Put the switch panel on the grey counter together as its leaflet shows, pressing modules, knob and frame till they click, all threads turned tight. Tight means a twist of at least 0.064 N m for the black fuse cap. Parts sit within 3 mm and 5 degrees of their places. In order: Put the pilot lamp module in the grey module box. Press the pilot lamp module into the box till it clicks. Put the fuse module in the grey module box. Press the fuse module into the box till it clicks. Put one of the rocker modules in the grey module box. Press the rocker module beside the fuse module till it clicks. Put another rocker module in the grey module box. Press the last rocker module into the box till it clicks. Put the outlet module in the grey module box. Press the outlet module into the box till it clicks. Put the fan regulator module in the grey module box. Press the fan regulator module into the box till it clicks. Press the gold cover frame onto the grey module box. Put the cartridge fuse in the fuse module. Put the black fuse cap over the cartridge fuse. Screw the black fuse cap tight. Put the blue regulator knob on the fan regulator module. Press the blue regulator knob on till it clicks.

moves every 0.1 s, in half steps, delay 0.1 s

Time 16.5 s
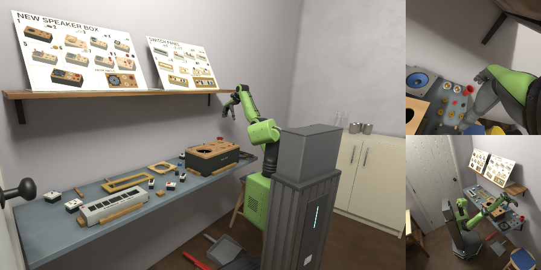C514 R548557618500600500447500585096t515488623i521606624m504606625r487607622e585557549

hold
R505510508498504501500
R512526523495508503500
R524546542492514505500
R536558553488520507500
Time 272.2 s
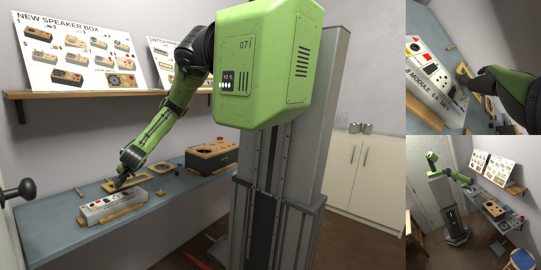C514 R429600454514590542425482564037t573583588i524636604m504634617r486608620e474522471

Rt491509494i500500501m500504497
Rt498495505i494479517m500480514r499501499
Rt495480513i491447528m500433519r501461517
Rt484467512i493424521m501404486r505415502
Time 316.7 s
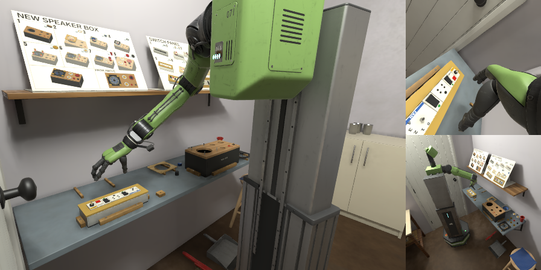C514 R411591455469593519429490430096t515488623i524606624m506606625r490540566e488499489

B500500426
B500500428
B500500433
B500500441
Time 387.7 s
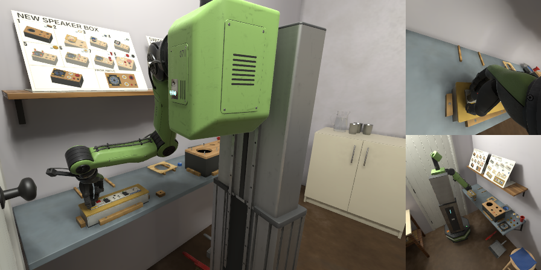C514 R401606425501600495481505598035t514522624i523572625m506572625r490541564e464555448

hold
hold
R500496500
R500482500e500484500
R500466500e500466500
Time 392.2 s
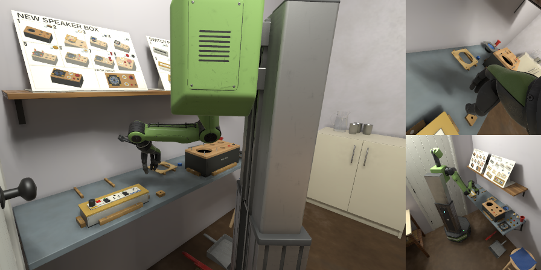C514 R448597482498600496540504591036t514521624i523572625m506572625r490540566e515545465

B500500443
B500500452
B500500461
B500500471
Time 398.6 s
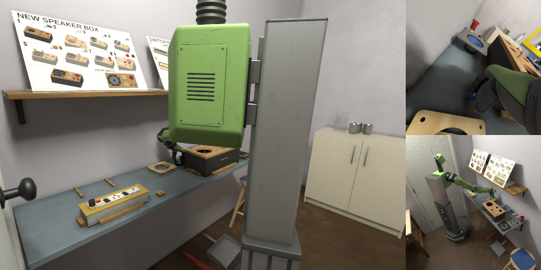C514 R468621557500600500582500557019t515529624i523562625m506563625r490540565e488545486

Rt502521493i499490497m500490496r500500497
Rt502521493i499489497m500489496r500500497
hold
Rt502522492i498488496r500500497
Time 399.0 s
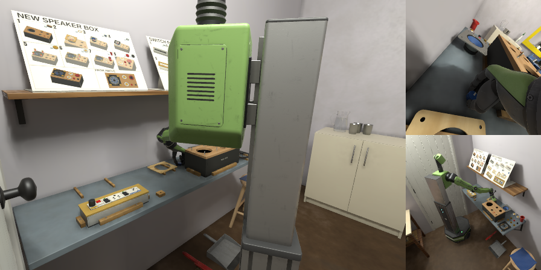C514 R468621557500600500582500557017t515531623i524562625m506563625r490540561e488545486

hold
R502494499t502521493i497489496r500501497
R502482499e500484500
R500468500e500464500
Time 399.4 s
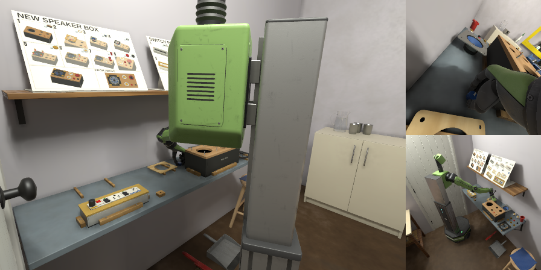C514 R468620557500600500583500556017t515531623i524562625m506563625r490541558e488545486

R499454498t502520493r500501499e500458500
R501446497e503458501
R502444499e504456502
R502452499m500490496r500501499e501456502
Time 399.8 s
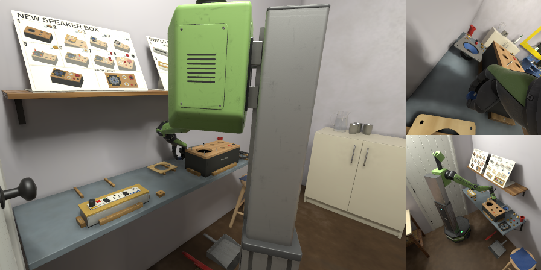C514 R468610557501600500583499556017t515530624i523562625m506562625r490542556e488537486

R502456499e500456500
R501454497e500456500
R501454497e500456500
R502464499e497456499
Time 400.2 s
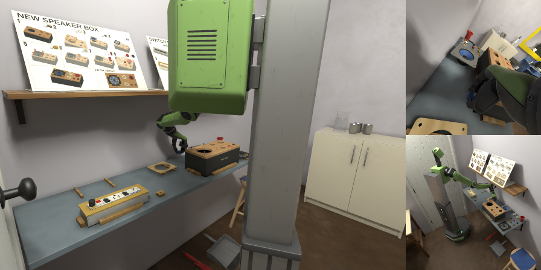C514 R468599557501600500583499556017t515530624i523562625m506562625r490543556e489524486

R502480499e494470499
R499494498
hold
hold
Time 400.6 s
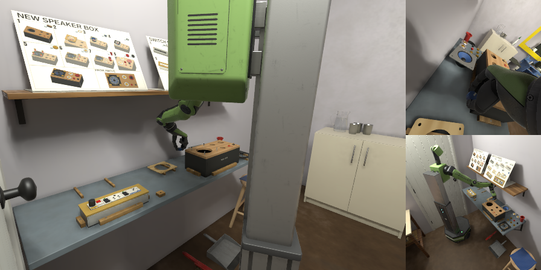C514 R468596556500600500582500557017t515530624i523562625m506562625r490543556e488520486

hold
Rt501520493
R500500500500496500500
R498502501502488499500
R496504500503478498500
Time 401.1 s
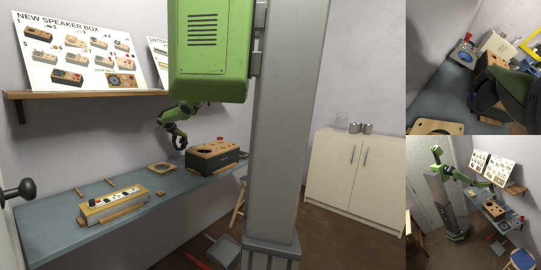C514 R468596557500600500581500558017t515530624i523562625m506563625r490543556e489521485

R490502499506470498500
R487502494506466498500
R486502490503466498500
R486504485502466496500
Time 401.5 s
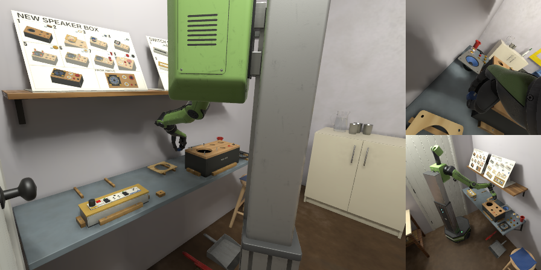C514 R466597556501600504566496575017t515530623i523562625m506563625r490543556e499526483

R486504478502464496500
R486502474503464498500
R485502469502466499500
R486502464501466497500
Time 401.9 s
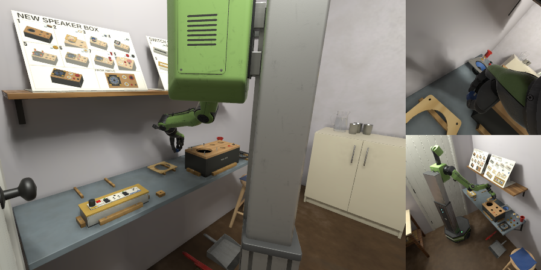C514 R464597552502600506547493588017t515530623i523562625m506563625r490543556e507528482

R486502459501464497500
R487502456501464497500
R488502451500466496500
R491500444498466497500t501521492m500489495
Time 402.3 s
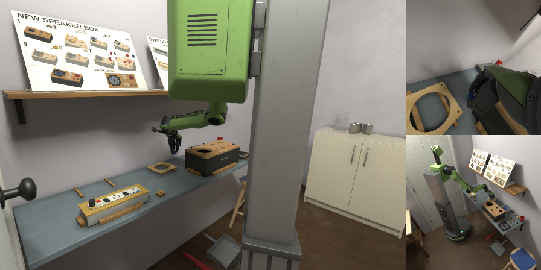C514 R461597542503600508518492598017t515530623i523562625m506563625r490543556e519530479

R492500439499464498500
R493498436499464498500t501523492i498488496m500488495
R494498435498466497500t502526490i498486495m500487494
R497496428496466498500t502527490m500486494
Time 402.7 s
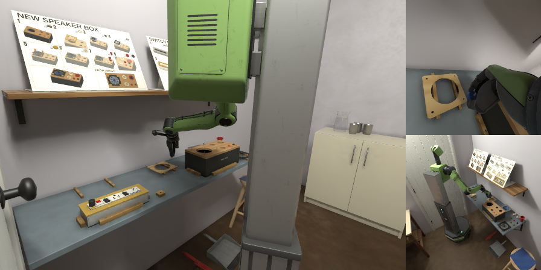C514 R460597531503600508495492600017t515530623i523562625m506563625r490543556e527530477

R498494423497466499500
R501492419496464498500m499486494
R504490417496464498500
R505488414496466500500t503526490i498487495
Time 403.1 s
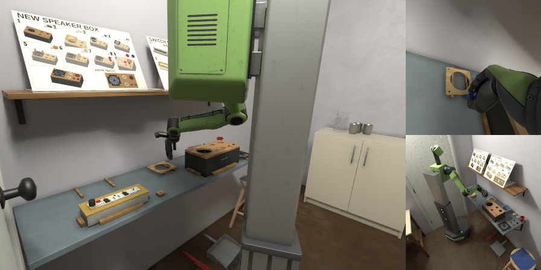C514 R460594513503600506466495594016t514531623i524561625m507563625r490543556e540527475

R507486410494466502500t503525491m499487494
R511482405494466502500
R514476403494464502500
R514476410494468502500
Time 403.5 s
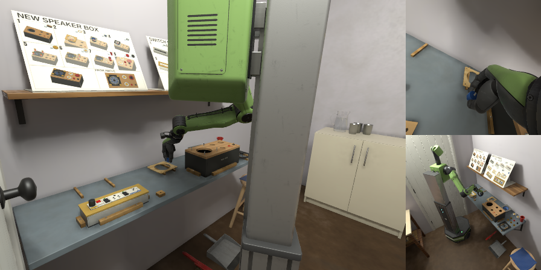C514 R461591497501600504445498584016t514531623i524561625m506563625r490543556e547524473

R513480428494476502500
R509488451496486500500
R505496478
R503502493498498501500t504524491
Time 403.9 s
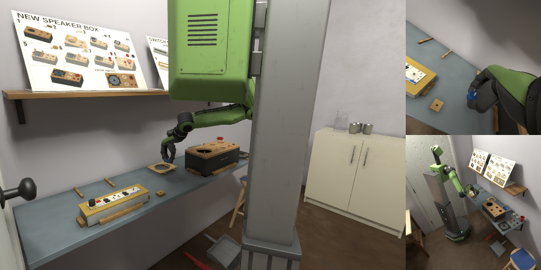C514 R464586481500600500430500572016t514531623i524561625m506563625r490543556e554521471

hold
hold
hold
B500500504
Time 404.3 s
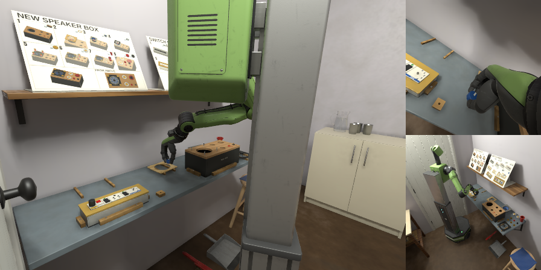C514 R464586481499600500430500571016t515531623i524561625m506562625r490543556e554520471

Rt503525490 B500500516
B500500533
R496500498 B500500549
B500500560
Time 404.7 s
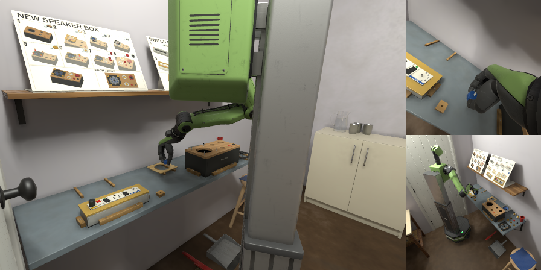C514 R457586477499600500425500567016t515531623i524561625m506562625r490543556e546521474

B500500567
B500500567
B500500563
B500500554
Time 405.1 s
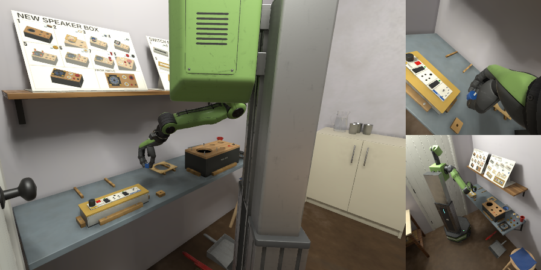C514 R441586465500600499415500553016t515531623i524561625m506562625r490543556e531521477

B500500541
B500500524
R502498502
hold
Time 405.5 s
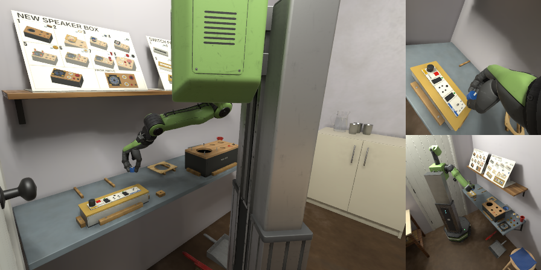C514 R430586455500600500409500541016t515531623i524561625m506562625r490543556e517521479

R502500502
Rt503526491i497486495m500486494
hold
hold
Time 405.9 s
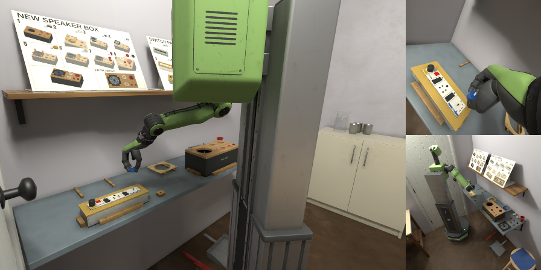C514 R430586455500600499409500542016t515531623i524561625m506562625r490543556e518521479

Rt503525491i498487495m500487495
Rt503523491m500488495
Rt503522492i498488496
Rm499489495
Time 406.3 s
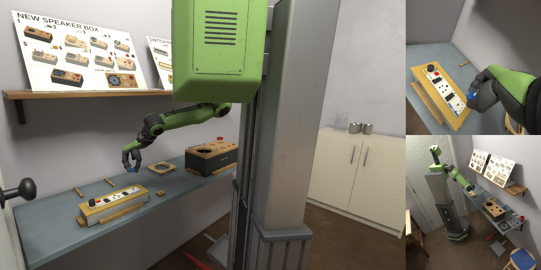C514 R430586455500600499409500542016t515530624i524561625m506563625r490543556e518521479

R500490498
R497468495498504502500
R497458495499508504500
R497474496i498487495m500488495
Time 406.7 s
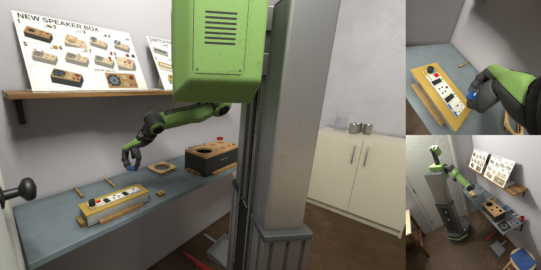C514 R430582455498600499410499543016t515531624i524562625m505562625r490543556e516518482

hold
hold
Rt502523491
R500502500t501517495i498491497m500491497r500501500
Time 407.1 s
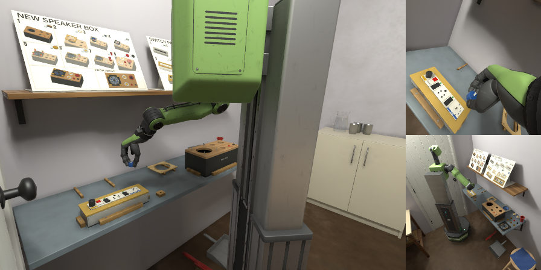C514 R430580454498600499411498545016t515530624i524561625m506562625r490543556e516517482

R500512500t501516495m500492496e500510502
R500526500e500526502
R502542500e502540500
R502552500t502518494m500491496e503548495
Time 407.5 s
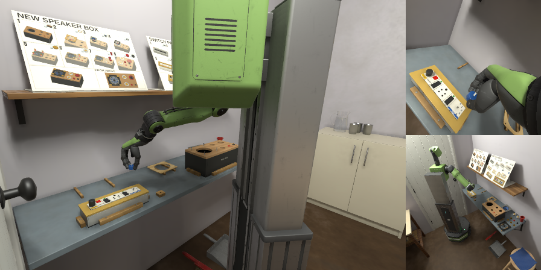C514 R430586455498600499411498545017t515530624i523561625m506562624r490544556e516523482

R500554498t502520493i498490496e503550495
R500550498i498489496m500490496e501548496
R500544498e500544500
R500544500t501520493e500544500
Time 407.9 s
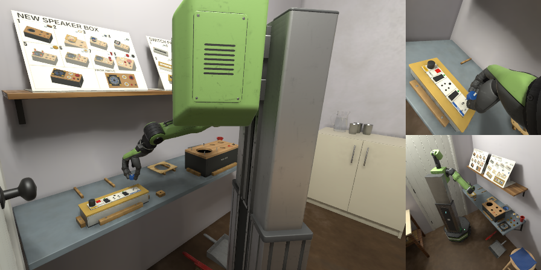C514 R430597454498600499411499545017t515530624i523562625m506562624r490544556e516534481

R500544500t501521493e500542502
R502538500e499538506
R502522498e498524509
hold
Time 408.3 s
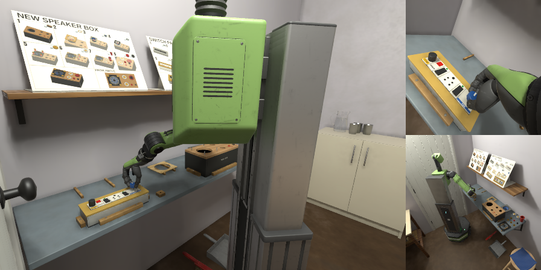C514 R430604455498600499411498545017t515530624i523562625m506562625r490544556e516541482

hold
hold
hold
hold
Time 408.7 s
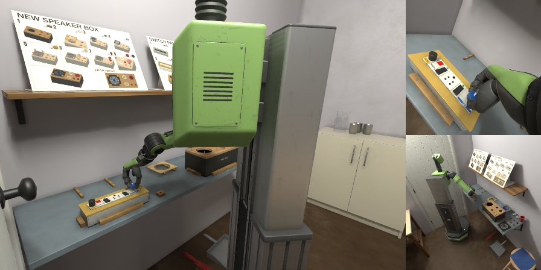C514 R430604454498600499411498545017t515530624i523562625m506562625r490544556e516542482

R500506500
R500512500e500510500
R500512500e498512502
R500506500
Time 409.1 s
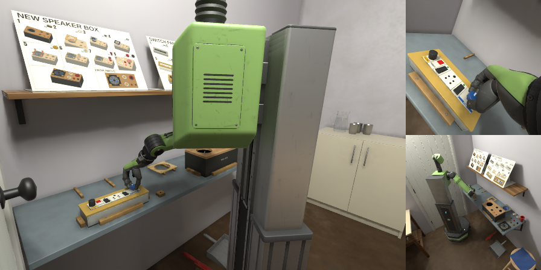C514 R430606454498600499411498545017t515530624i523562625m506562625r490544556e516543482

hold
hold
hold
hold
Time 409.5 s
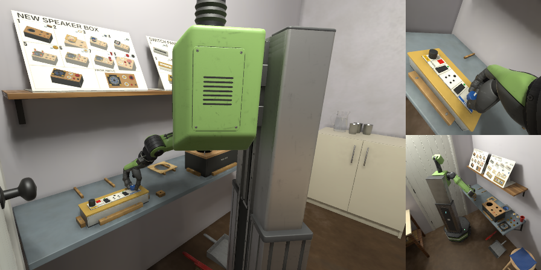C514 R430606454498600499411498545017t515530624i523562625m506562625r490544556e516544482

R500504500
R500506500
hold
hold
hold
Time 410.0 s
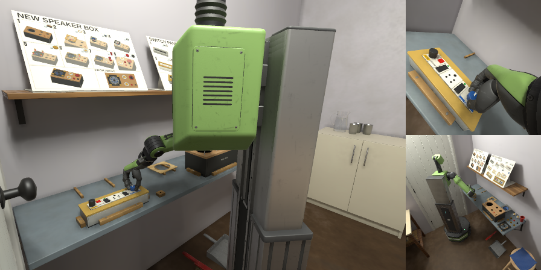C514 R430607454498600499411499545017t515530624i523562625m506562625r490544556e516544482

Rt501511497i499494498m500495498
Rt500499500i500499500m500499500
Rt500499500i500502500m500501500
Rt500498500i500503500m500503500
Rt500497500i500504500m500504500
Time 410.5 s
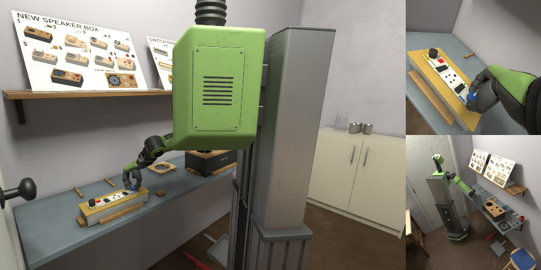C514 R430607454498600499411499545021t515528624i523563625m506564625r490544556e516544482

Rt500495500i500506500m500507500r500499502
Ri500506500r500497506
Rr500497506
Rm501501500r500498506
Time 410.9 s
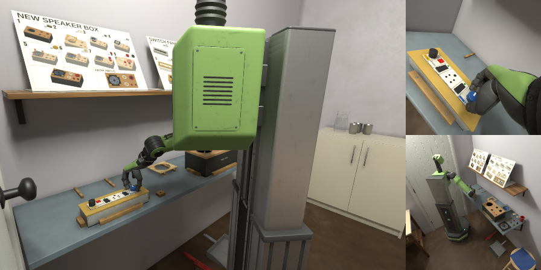C514 R430607455498600499411499545032t514523624i523570625m506571625r490541560e516544482

Rr500500505
R500490498500500502500r500500503
R500470498501500504500r500500502
R502466500
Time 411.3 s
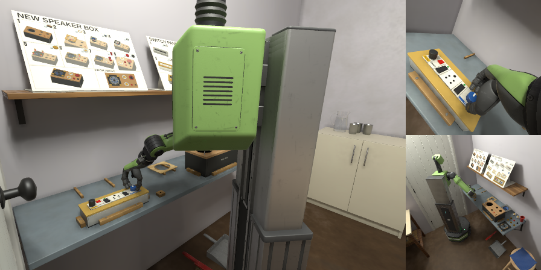C514 R430604454497600499411498545033t514523624i523571625m507571625r490540565e515542484

R502482500
hold
hold
Rt505501501i501504501m500501501
Rt529515498i502520500m500514504r500499507
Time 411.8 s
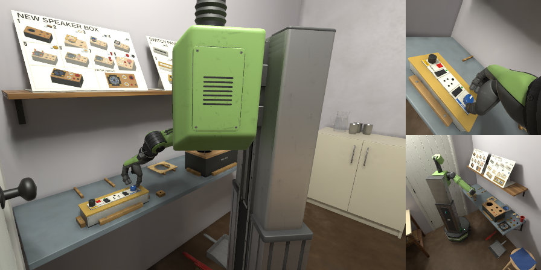C514 R430602454496600499411497545034t515523624i523571625m507571625r490540566e514539486

Rt548535486i503549490m500539502r498508533
Rt545553468i502556480m499558491r495550553
Rt518560457i501543477m498558478r491593529
Rt493547464i500524481m498535481r492592493
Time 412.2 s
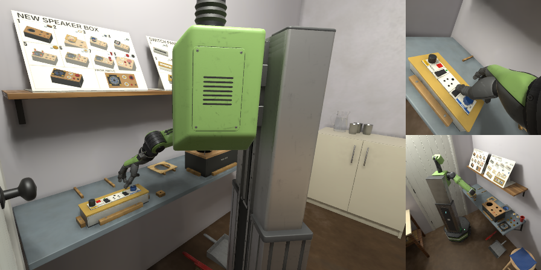C514 R430602454496600499411497545044t570566603i527627612m506623623r485569617e514539486

Rt487527478m499515489r499553476
Rt493508494i499501499m499503498r501517486
Rt498494505i493478519m499479513r502496504
Rt494478513i490445529m499431514r502457522
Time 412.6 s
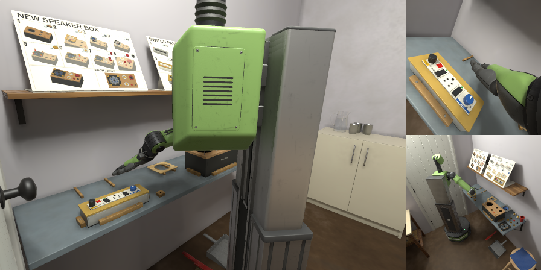C514 R430602454496600499411497545027t560602574i526642599m505647608r482643599e514539486

Rt483465512i493421521m501405480r506412505
Rt471458502i498432506m502428453r507413465
Rt472465494i500463497m502470457r505448450
Rt482478495i500489498
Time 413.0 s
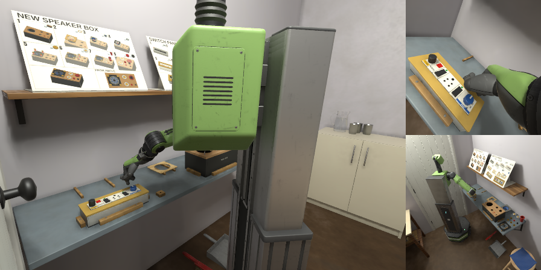C514 R430602454496600499411497545000t541568588i517563628m505549595r488554603e514539486

Ri500496499m501499494
Rt495498497i501497499r500500494
R500502502t497498498
R501506504
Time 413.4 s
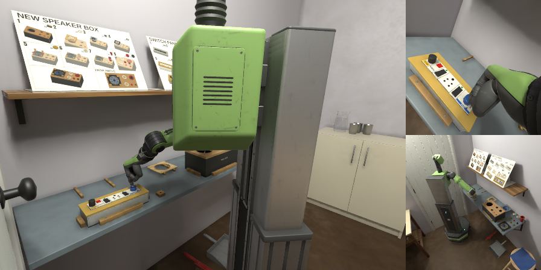C514 R430602454496600499411497545000t523545582i517549625m507543575r490540568e514539486

R501508506t499499498
R501508504
R498512500
R494518501i499501500
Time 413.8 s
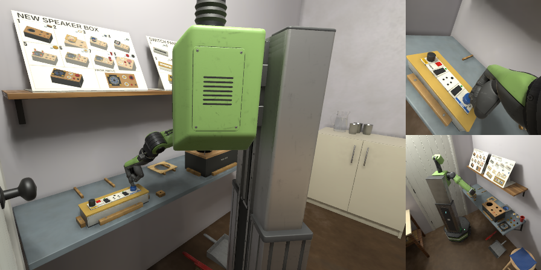C514 R430603455496600499411497545000t521544580i518548624m507543575r490540566e514540486

R495522503
hold
Ri499504502
Ri499505502
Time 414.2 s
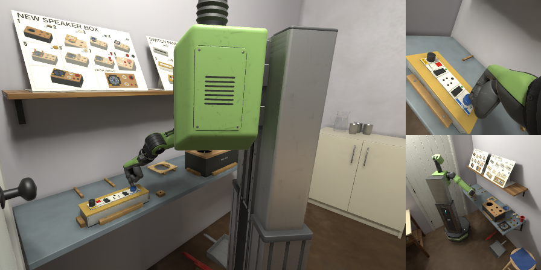C514 R429604455495600499410496544000t521544580i518546623m507543575r490540566e514540485

Ri499504502
R498520502i499504501
R496524503
R495526503i499503501
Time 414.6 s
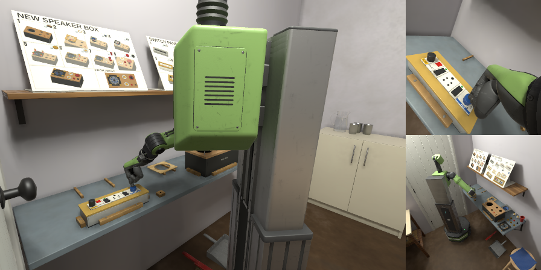C514 R429604455496600499410497544000t521544580i518544623m507543575r490540566e514541485

Ri499506502
Ri499507502
Ri498508503
Ri498509503
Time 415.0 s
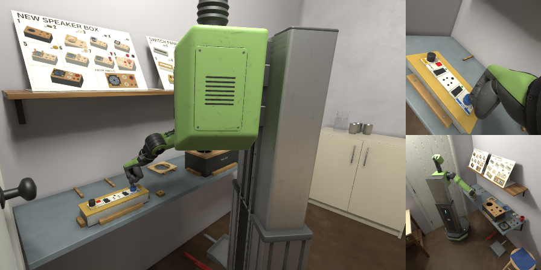C514 R429604455495600499410496544000t521543581i518544623m507543575r490540566e514541485

R495512505
R496490509502502500500
R491466508501500504500
R490442502500498508500i500502500e445414562
